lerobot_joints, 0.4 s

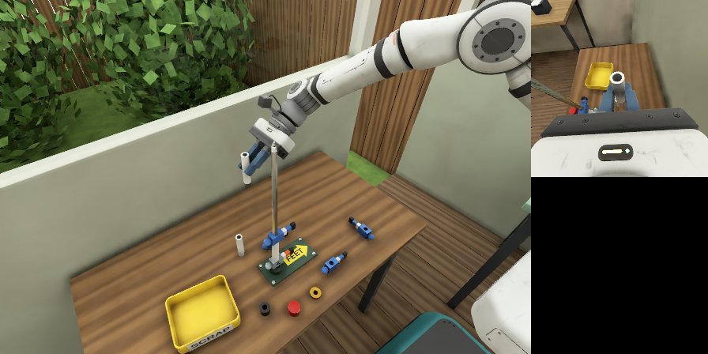R joints -21 51 76 68 58 65, 654 420 298, -7 82 -57, 100 8 -1, 18. Torso joints 529. Camera 174 643 751, 64 -37 -68, -52 -85 -3
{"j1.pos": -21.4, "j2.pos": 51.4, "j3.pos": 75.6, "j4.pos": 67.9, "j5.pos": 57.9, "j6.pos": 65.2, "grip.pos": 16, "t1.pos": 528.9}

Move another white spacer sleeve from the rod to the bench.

{"j1.pos": -21.0, "j2.pos": 65.7, "j3.pos": 69.4, "j4.pos": 72.7, "j5.pos": 55.3, "j6.pos": 56.1, "grip.pos": 1, "t1.pos": 528.9}
